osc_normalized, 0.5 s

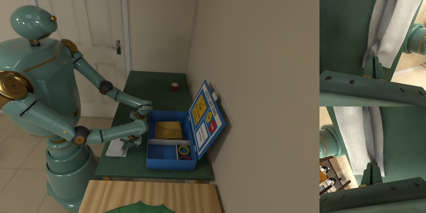R 437 -100 791, -47 5 -88, 88 1 -47, 3. L 453 67 787, -46 -5 -88, -89 3 46, 4. Base. Camera 615 -762 1597, 2 80 -59, 100 2 5

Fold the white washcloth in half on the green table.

[-0.001, -0.003, -0.003, 0.002, 0.004, 0.001, 1.00, -0.004, -0.001, -0.001, 0.004, 0.006, -0.002, 0.95, 0.000, 0.000, 0.000]
